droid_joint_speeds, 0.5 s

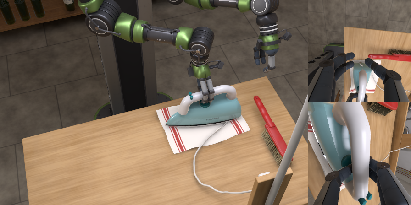R joints -56 16 75 3 -94 54, 425 187 114, 59 2 -81, 81 4 59, 0, tips 0 -5 143, 12 1 144, -12 -1 141. L joints 39 -11 119 25 -75 141, 387 414 182, 0 0 -100, 100 0 0, 24, tips 0 21 146, 12 -20 147, -12 -20 147. Torso joints 813. Camera 1277 -198 1299, -60 13 -79, 28 96 -5

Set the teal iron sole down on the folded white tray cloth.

[0.00, 0.00, 0.02, 0.01, -0.03, 0.00, 1.00, 0.000, -0.039, 0.015, 0.000, 0.028, 0.009, 0.000, 0.046, 0.026, 0.00, 0.01, -0.01, 0.00, 0.00, 0.00, 0.81, 0.000, 0.000, 0.000, 0.000, 0.000, 0.000, 0.000, 0.000, 0.000, -0.001]
